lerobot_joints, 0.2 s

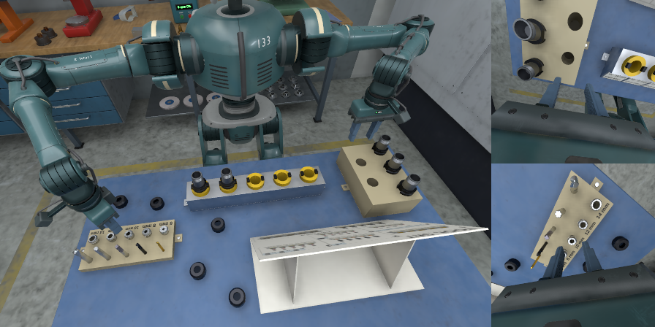R joints 110 71 -122 103 -87 76 -105, 428 -391 111, 0 0 -100, -71 -70 0, 34. L joints 92 93 -86 139 94 -94 46, 277 337 175, 0 0 -100, 0 -100 0, 46. Torso joints 425. Base. Camera 760 -64 690, -64 6 -77, 13 99 -3
{"right_j1.pos": 110.3, "right_j2.pos": 70.8, "right_j3.pos": -122.3, "right_j4.pos": 102.6, "right_j5.pos": -86.6, "right_j6.pos": 75.9, "right_j7.pos": -105.0, "right_grip.pos": 31, "left_j1.pos": 91.9, "left_j2.pos": 92.6, "left_j3.pos": -86.2, "left_j4.pos": 138.9, "left_j5.pos": 94.1, "left_j6.pos": -93.8, "left_j7.pos": 46.2, "left_grip.pos": 42, "t1.pos": 425.0, "forward.pos": 0.0, "left.pos": 0.0, "turn_left.pos": 0.0}

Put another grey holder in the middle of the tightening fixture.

{"right_j1.pos": 110.3, "right_j2.pos": 70.8, "right_j3.pos": -122.3, "right_j4.pos": 102.7, "right_j5.pos": -86.6, "right_j6.pos": 75.9, "right_j7.pos": -105.0, "right_grip.pos": 31, "left_j1.pos": 90.6, "left_j2.pos": 99.5, "left_j3.pos": -85.8, "left_j4.pos": 135.3, "left_j5.pos": 93.3, "left_j6.pos": -93.8, "left_j7.pos": 35.7, "left_grip.pos": 42, "t1.pos": 425.0, "forward.pos": -0.2, "left.pos": -0.2, "turn_left.pos": 0.0}
